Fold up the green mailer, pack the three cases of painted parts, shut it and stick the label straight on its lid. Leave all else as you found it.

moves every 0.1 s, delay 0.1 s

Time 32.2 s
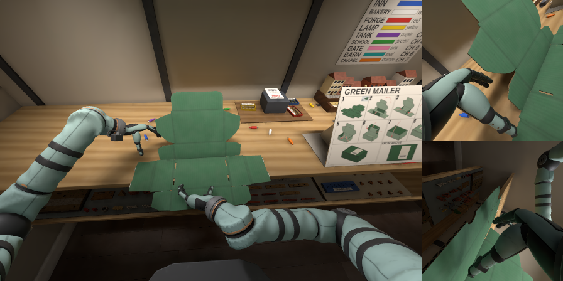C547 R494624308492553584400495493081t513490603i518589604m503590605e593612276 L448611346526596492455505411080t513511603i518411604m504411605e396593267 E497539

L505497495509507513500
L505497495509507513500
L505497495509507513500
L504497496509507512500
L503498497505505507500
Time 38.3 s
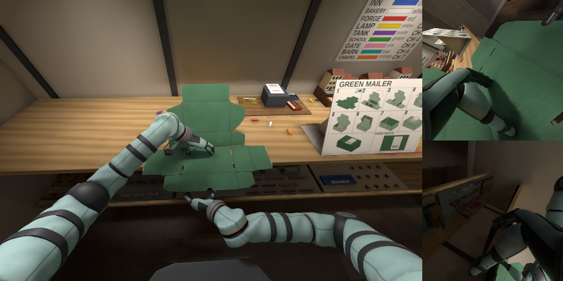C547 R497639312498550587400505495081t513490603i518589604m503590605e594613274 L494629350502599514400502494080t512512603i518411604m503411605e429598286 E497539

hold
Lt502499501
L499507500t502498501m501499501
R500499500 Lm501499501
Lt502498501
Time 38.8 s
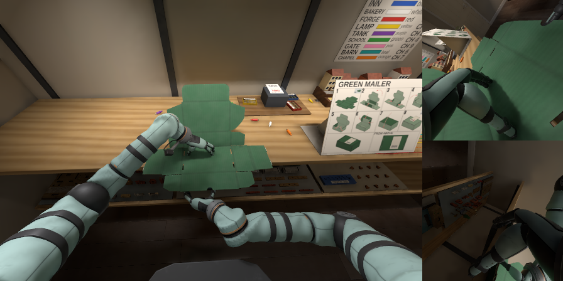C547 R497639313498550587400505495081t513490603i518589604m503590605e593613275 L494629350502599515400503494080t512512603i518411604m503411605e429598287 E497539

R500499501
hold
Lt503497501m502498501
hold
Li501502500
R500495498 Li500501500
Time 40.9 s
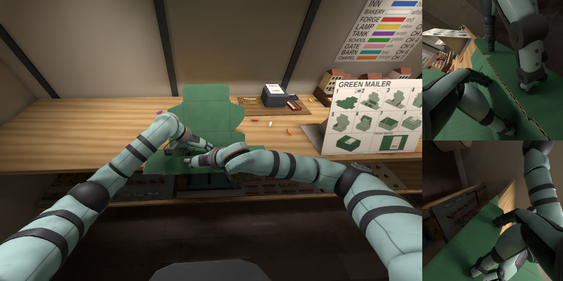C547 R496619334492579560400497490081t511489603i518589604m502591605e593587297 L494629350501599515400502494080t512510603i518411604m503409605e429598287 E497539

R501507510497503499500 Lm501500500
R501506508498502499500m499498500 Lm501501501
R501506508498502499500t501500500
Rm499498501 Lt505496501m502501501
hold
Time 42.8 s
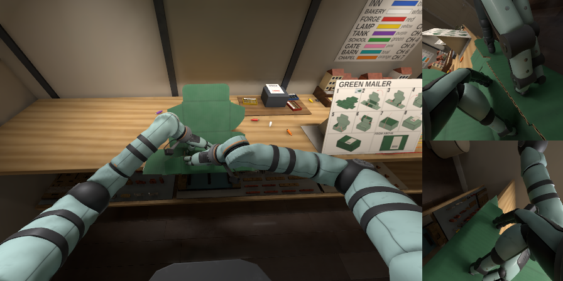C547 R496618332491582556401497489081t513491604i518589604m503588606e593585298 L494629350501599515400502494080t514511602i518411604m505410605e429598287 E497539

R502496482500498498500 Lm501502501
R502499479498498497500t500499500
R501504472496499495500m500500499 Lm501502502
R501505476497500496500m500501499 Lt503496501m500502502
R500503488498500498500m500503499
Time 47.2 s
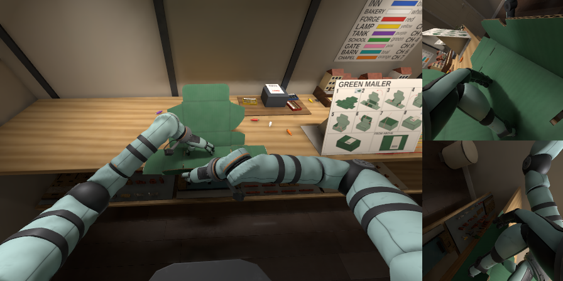C547 R497619318495585553401503486081t513490603i518589604m503589606e594586298 L494629350501599515400502494080t513511602i518411604m503410605e429598287 E497539

hold
Lm501506502
hold
hold
hold
hold
hold
hold
hold
hold
hold
Lm501506502
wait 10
Lt501496500
hold
hold
hold
Lt501495501
hold
hold
Lt501494502m501507502
hold
hold
Lt501493502
hold
hold
Lm501506502
hold
Lt501494501
hold
hold
hold
Lt501495500m501506501
Lt501496500
hold
hold
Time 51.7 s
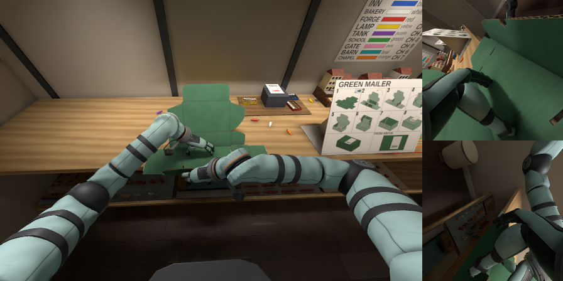C547 R497619318495585553401503486081t513490603i518589604m503589606e594586298 L494629350501599515400502494080t513510602i518411604m503410605e429598287 E497539

hold
hold
hold
Lt501495501
hold
hold
Lt501494501
hold
hold
hold
Lt501494501
hold
Lm501507502
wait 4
R518486507494502501500
R536473514488505502500t500502501i500495501m500498500
R541471515487507502500t500508501i500489501m500492500
R538475515487508503500t500511501i500486501m500488500
R533481514489511503500t500512501i500495500m500489500
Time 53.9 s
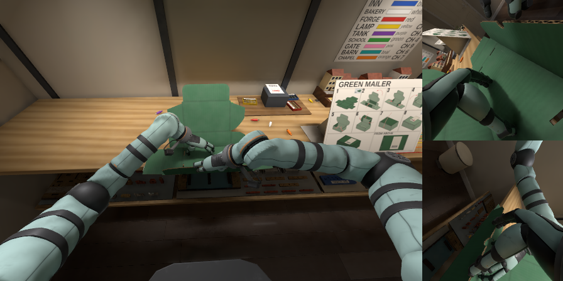C547 R510609322496592539400499493078t513493604i518581606m503585606e608572295 L494629350501599515400502494080t513510602i518411604m503410605e429598287 E497539

R528487513491514503500i500496500m500496500
R525493513492516503500t500506499i500498500m500495500
R523496512492517502500t500499500i500494500m500498500
R523497512493517502500t499496499i500499500
R523497512494517502500t500500499m500499500
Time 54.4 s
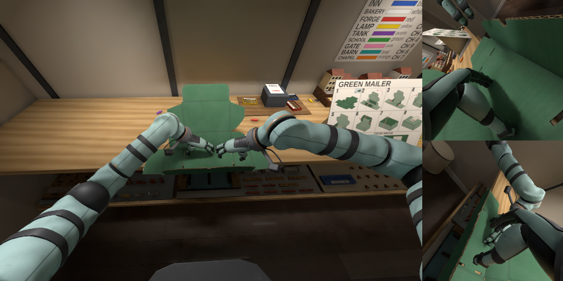C547 R524605328499597525402494519058t513504605i518574605m503576606e616566290 L494629350501599515400502494080t513510602i518411604m503410605e429598287 E497539

R522497511494517502500t500511499i500494500m500496499 Lt502494502
R522497511493517503500t500498500i500501500m500499500
R523498512493517503500t499500500i500501500
R522498512494517503500t500497500
R520498511493516504500
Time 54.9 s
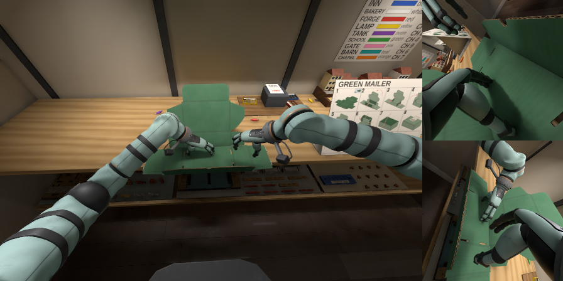C547 R536604334500599512414494550057t513504605i518573606m503574605e622562285 L494629350501599515400502494080t513511602i518411604m503411605e429598287 E497539

R517499511493514506500 Lt502493501m501505502
R513501511492513508500
R511503510492512510500 Lt502494501m501505502
R509503509492510512500
R508504509492509513500 Lt502496501
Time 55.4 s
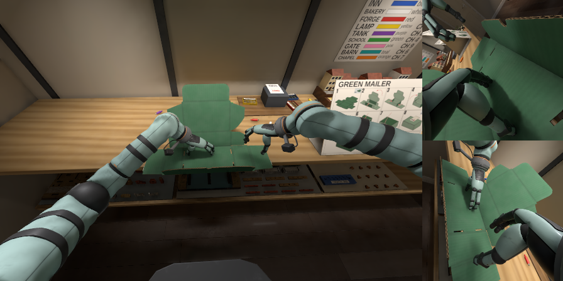C547 R545604340489599499431493572057t513505605i518574606m503574606e625561280 L494629350501599515400502494080t513509602i518411604m503410605e429598287 E497539

R507505509492510513500 Lt502496500
R507505509492510513500
R507505509492510514500
R507505508492510514500 Lm501505501
R507505508492510513500
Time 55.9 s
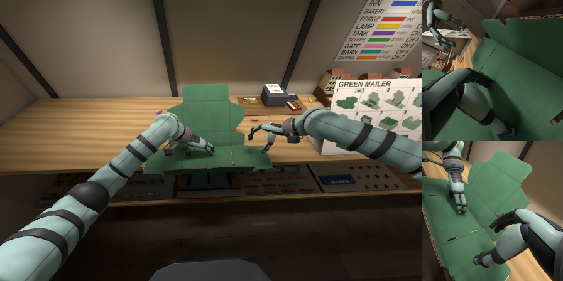C547 R549607345460591487450490586057t513505605i518574606m503574606e627566276 L494629350502599515400502494080t513510602i518411604m503411606e429598287 E497539

R507505509492509513500
R507506509492509514500
R507505508493510514500
R507505508492510513500 Lm501505502
R507506508492510513500
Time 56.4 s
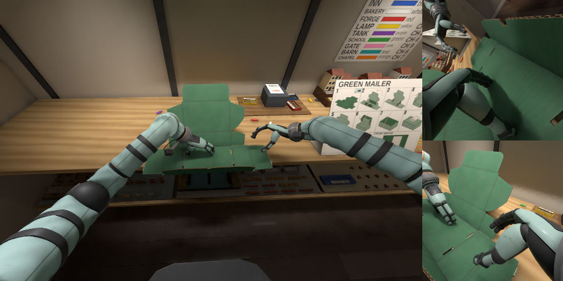C547 R552609349436575484469494595057t513505605i518574606m503574606e628573274 L494629350501599515400502494080t513510602i518411604m503411605e429598287 E497539

R506506508492510513500
R506506510492509513500 Lt502495501
R504509517492508512500
R501512525492506512500 Lt503495501m501504501
R497515534492503510500
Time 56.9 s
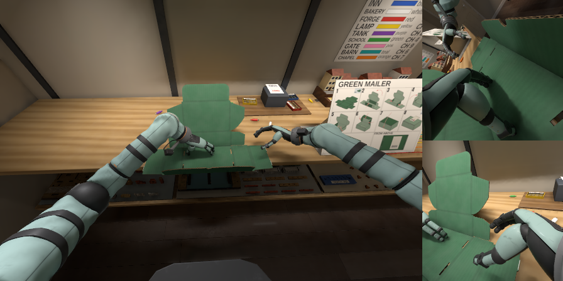C547 R554613357417554485485504599057t513505605i518574606m503574606e623583275 L494629350501599515400502494080t513510602i518411604m503411605e429598287 E497539

R494517542492501509500
R491518545492501508500
R488518545493500506500 Lt503495501
R483515537496500504500
R477513526497501502500
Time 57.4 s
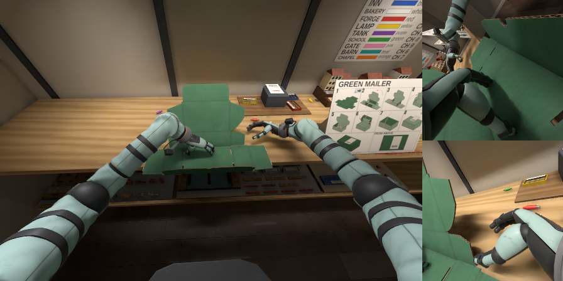C547 R550622379410537479484516597057t513505605i518574606m503574606e594588296 L494629350501599515400502494080t513510602i518411604m504411605e429598287 E497539

R471509512498500500500 Lm500504502
R470504501e484507502
R481501498e497509496 Lm500504502
Re499503498
hold
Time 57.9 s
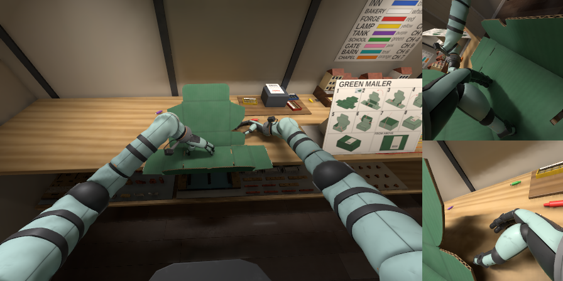C547 R538626383409535478483518597057t513505605i518574606m503574606e585589299 L494628350501599515400502494080t513509602i518411604m503410605e429598287 E497539

hold
hold
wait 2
R502495491500501501500
R503491482
R504490477501501501500
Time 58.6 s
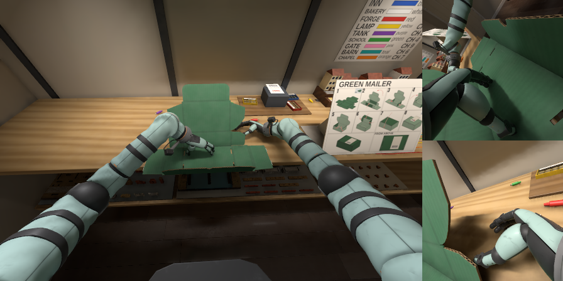C547 R538624379409535479485518597057t513505605i518574606m503574606e592593294 L494628350501599515400502495080t513509602i518411604m504410605e429598287 E497539

R503491477501502502500 Lt503496501
R497491476501503503500
R490491476501504504500t500498499
R484493481501505503500
R480495487501505503500t501497499 Lt503496501m501503501
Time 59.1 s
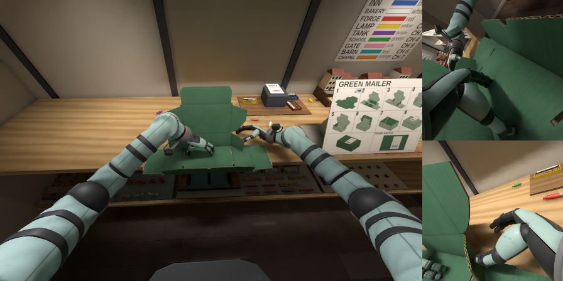C547 R536620368406532486490515598055t512506605i518574606m503574606e605596284 L494629350501599515400502495080t513510602i518411604m503411606e429598287 E497539

R478497494e499499501
R477498500t502497500
R478499503 Lt503496500
R480501504t501504501i500498500m500497500 Lt503497500
R484502504t500507501i500496500m500495500
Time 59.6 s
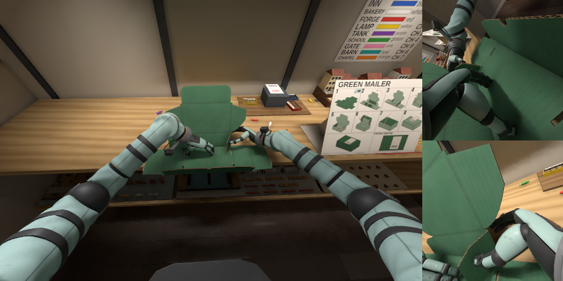C547 R525619367405530489493514599059t513503604i518574606m503574606e604597284 L494629350501599515400502494080t513510602i518411604m504411605e429598287 E497539

R488502503t500502501 Lm500503501
R491502503i500496500m500495500
R492502503t500498500i500494500m500493500
R495501501t500498500i500489500m500488500 Lt503496501
Rt500497500i500488500m500489500
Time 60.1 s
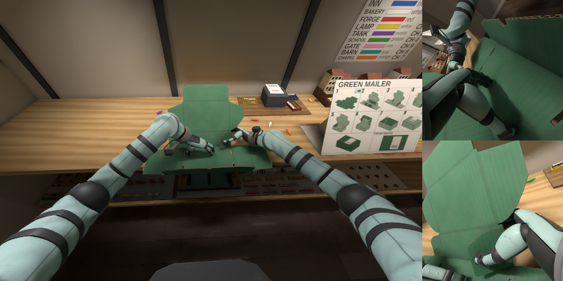C547 R519621368405530489493514599047t513505605i518566606m503564606e599597287 L494629350501599515400502495080t513510602i518411604m503411605e429598287 E497539

R499499499t500502500i500499500m500500499
R500499498t500506500i500501499m500503499
R500499498t500510499i500500499m500502499 Lt504496501m501502501
Rm500498499
R500500499m500497500
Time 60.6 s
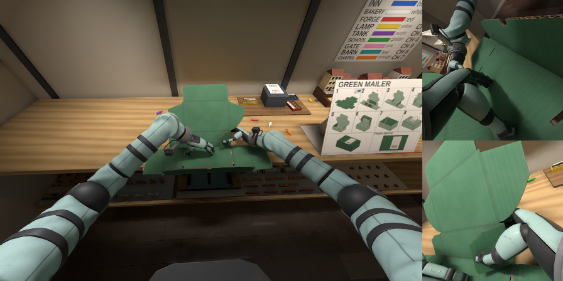C547 R519621368405530489493514599038t513510604i518561605m503561605e600597287 L494629350501599515400502494080t513510602i518411604m503410605e429598287 E497539

R500499498t500506500i500496500m500496500
R500499498t500506500i500496500m500496500
R499499498t500506500i500496500m500496500 Lm500502502
R499499498t500506499i500496499m500496500
R500499498t500506499i500495499m500496500
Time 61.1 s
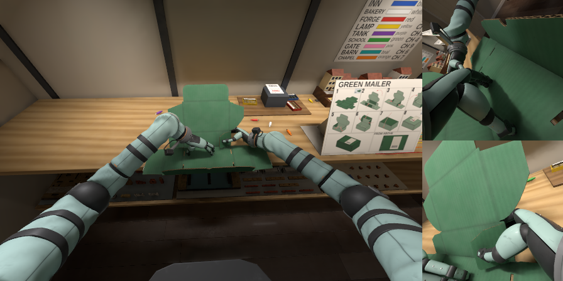C547 R519621366405530489493514599027t513516604i518557605m504556605e601597286 L494629350501599515400502495080t513509602i518411604m504410605e429598287 E497539

Rt500507499i500494499m500496500
Rt500507499i500493499m500496500
Rt501508499i500493499m500496500 Lt504497500
Rt501508498i500492498m500496499
Rt501507499i499492498m500496499
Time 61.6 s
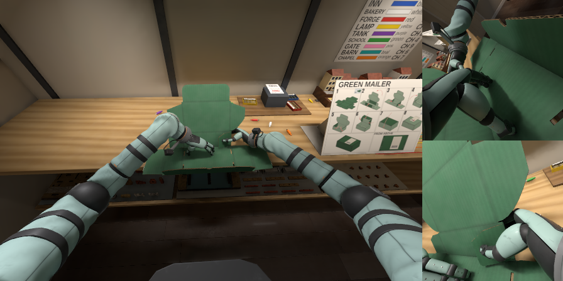C547 R519621366405531489493514599015t513523603i518552604m504550605e601597286 L494629350501599515400502495080t513509602i518411604m503410606e429598287 E497539

R505498498t500502500i500497500m500499500
R515496494t499497501i500503501m500502501
R522495495 Lm500503501
R524497499t500496500m500503500
R527499505t500501499i500498499m500498499
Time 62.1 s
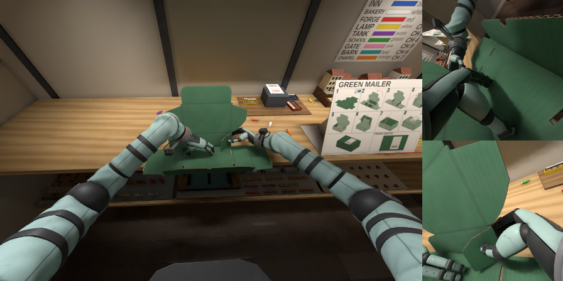C547 R527619365405531489493514599017t513522604i518553605m503551605e606597283 L494629350501599515400502495080t513509602i518411604m503410605e429598287 E497539

R532501509500500500500t500500499i500499499m500499499
R533501498502500497500t500494500i500507500m500509500
R529500476506500492500t500486501i500515501m500517501
R525499461509500489500t500481502i500520501m500521501 Lt503496501m501503500
R521499456510499488500t500485501i500516500m500516500
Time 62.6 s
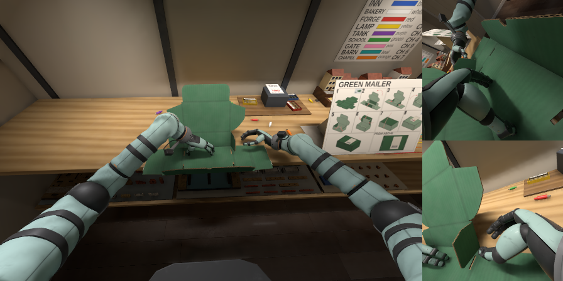C547 R542620360408539492495509599033t513515604i518561605m503561605e613596276 L494629350501599515400502495080t514509602i518411604m503410605e429598287 E497539

R518501454509500488500t500492500i500510500e535476467
R514502453509501489500t500498500m500504500e533469468 Lm501502501
R510503452509502491500e526475467
R505503451509502492500e515499457
R501503452508502493500 Lm500502502
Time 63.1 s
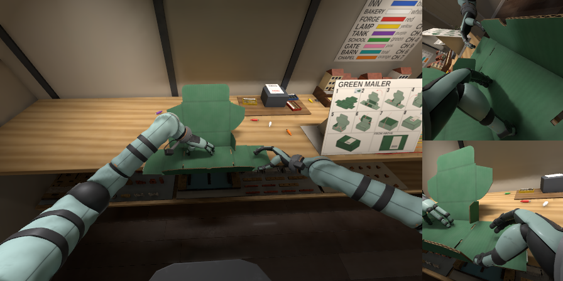C547 R552623333419559505498489599057t513504605i518574605m503574605e633584252 L494629350501599515400501494080t513510602i518411604m504410604e429598287 E497539

R499505454507503494500
R494506461506503495500
R487506471505502497500 Li499500500
R480505481503501498500 Lt504496501
R474503492
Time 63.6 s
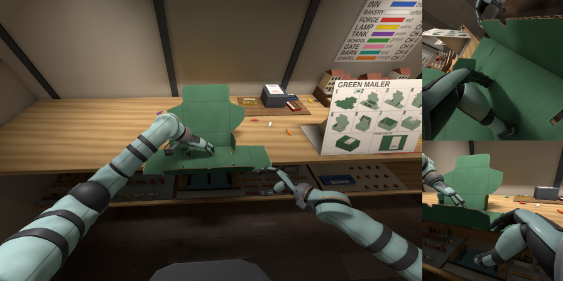C547 R549626315425564514501479598057t513504605i518574605m503574605e629598231 L494629351501599515400502495080t513509602i518411604m503410605e429598288 E497539

R476501498 Lm501503502
R487500500
hold
Li501500500
Lm501502501
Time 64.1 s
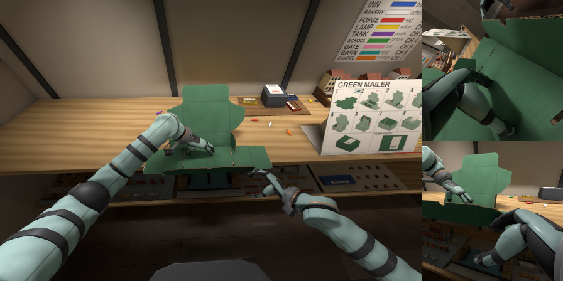C547 R542627314425565515501479598057t513504605i518574605m503574605e622607229 L494629351501599515400502495080t513509602i517411604m503410606e429598288 E497539

R500499501 Lt504497500
R501497508
R501494517499499501500
R501493522
R501492523499499501500
R496492524497498502500m500501500
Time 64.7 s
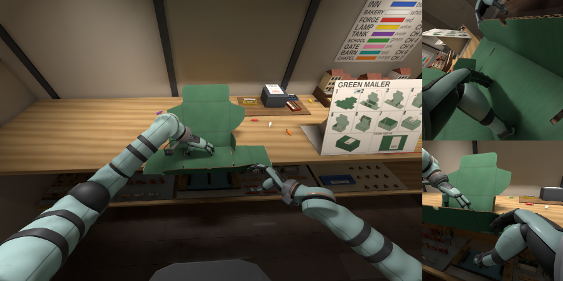C547 R542625320424564513500480598057t513504605i518574605m503573605e623606236 L494629351501599515400502495080t513509602i518411604m504410605e429598287 E497539

R489492524495496503500
R483493518496495502500
R479494512497496502500i500503500
R478496505 Lt503496501m500502501
R479497498500499500500
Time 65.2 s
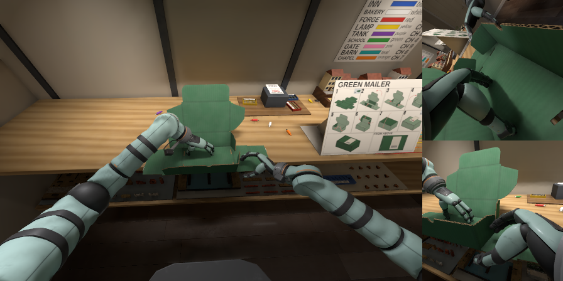C547 R535621330421561504494487599056t513504605i517572605m503574605e622603252 L494629350501599515400502494080t514509602i518411604m504410605e429598287 E497539

R480499494501499500500i501502500
R480500493t500501500i501500500m500498500
R484501494t500504500i500496500m500495500
R488502495i500499500
R490502495t500504500i500501500m500495500
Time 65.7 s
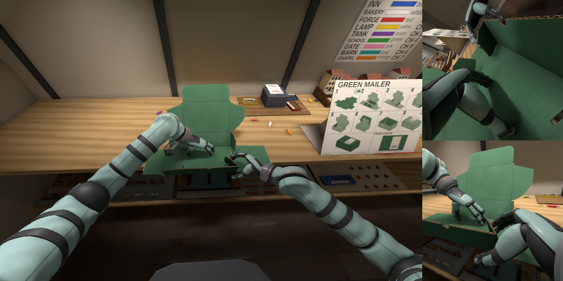C547 R524621327421561503493486599054t513506605i518574605m503571605e614611253 L494629350501599515400502495080t513509602i518411604m503410605e429598287 E497539

R491502496t500505500i500502500m500494500
R494501498t500510500m500499500
R498500500t500511500m500501500
R500499502t500511500
Rt500502499i500496500m500497499
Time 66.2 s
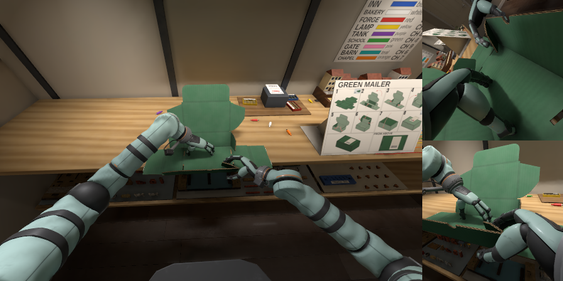C547 R521622326421561503493486599044t513515605i518575605m503568605e611613253 L494629350501599515400502495080t513509602i518411604m503410605e429598287 E497539

R500499502t500500499i500495500m500495499
Rt500502499i500492500m500492500
R499499502m500494500
R499499502m500495500
R500499502t500503500i500497500m500495500 Lt503497500
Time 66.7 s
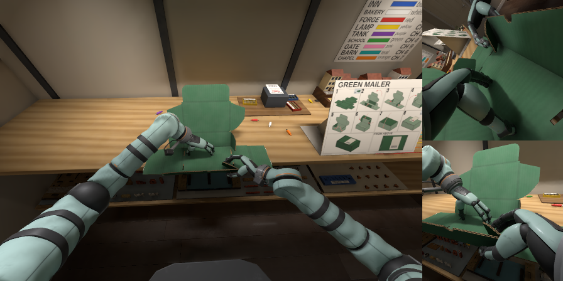C547 R521622327421561503493486599032t513521604i518567605m503563605e611613254 L494629350501599515400502495080t513509602i518411604m503410605e429598287 E497539

R500499502t500503500i500497500
R500499502t500503500i500497500m500496500
R500499502t500504499i500496499m500496499 Lm500503501
Rt500505499i500496499m500495499
Rt500507498i500496499
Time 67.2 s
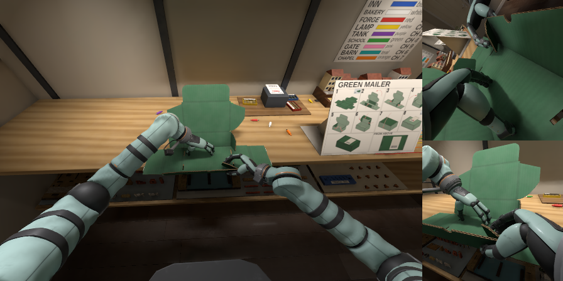C547 R521622328421561503493486599026t513523604i518564605m503559605e611613255 L494629350501599515400502495080t513509602i518411604m503410605e429598287 E497539

Rt500507498i500496500m500496499 Lt504497501
Rt500508498i500496500m500496499 Lt504496501
Rt500508498i500496500m500495499 Lm501503501
R504499502t500504500i500499500m500498500
R512497507499500500500t500499500i500502500m500501500
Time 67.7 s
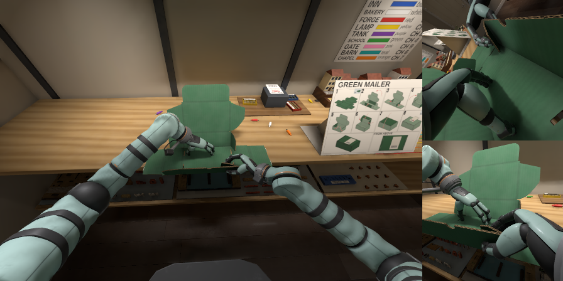C547 R521622328421561503493486599015t514529603i517558604m503555605e611613255 L494629350501599515400502495080t513509602i518411604m503410605e429598287 E497539

R520496509t500497500i500502500
R523497505t500498500i500502500m500503500
R526499500t500501500i500499500m500500501
R532501496t500501500i500501500m500501500
R530499496500499497500t499495500i500504500m500505500
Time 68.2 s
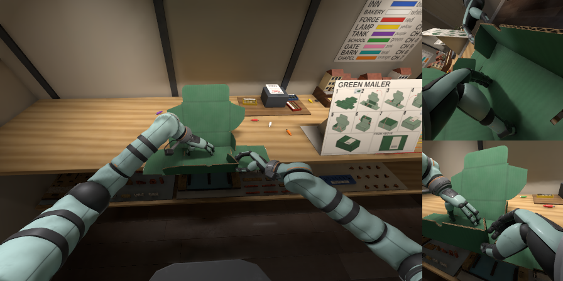C547 R532621331421561503493487599020t514526603i518560605m503557605e620605254 L494629350501599515400502494080t513509602i518411604m504410605e429598287 E497539

R517493501501497491500t499487501i500511501m500511500
R505489506502495486500t499480501i500516500m500516500
R501488507502494484500t500478501i500517501m500518501
R501488507502493483500t500479500i500519499m500519500 Lm500503502
R502488506502493483500t500485500i500512500
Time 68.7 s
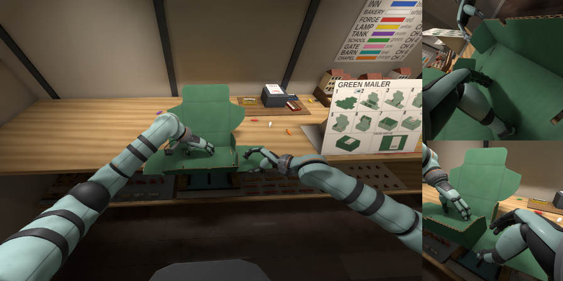C547 R541618331433574500484486598051t513509605i518575605m503572605e627592258 L494629350501599515400502494080t513509602i518411604m504410605e429598287 E497539

R502488506502494484500t500491500i500505500
R501488507502494484500
R501488507502494484500t500499500
R502488506502494484500
R501488506502494483500
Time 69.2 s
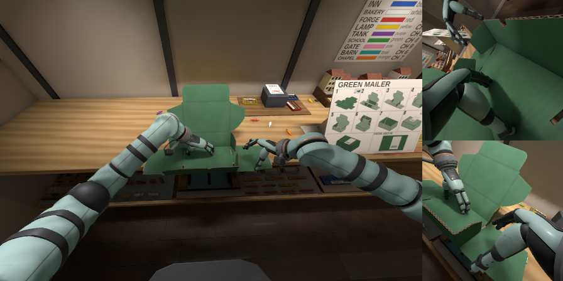C547 R542613335459591497469489594079t513494605i518586605m503585605e627581270 L494629350501599515400502495080t513509602i518411604m503410605e429598287 E497539

R501488507503494483500
R500489506502494484500
R497489504501495485500
R492490502499498487500t500496499i500504499m500505500
R485491498497501489500
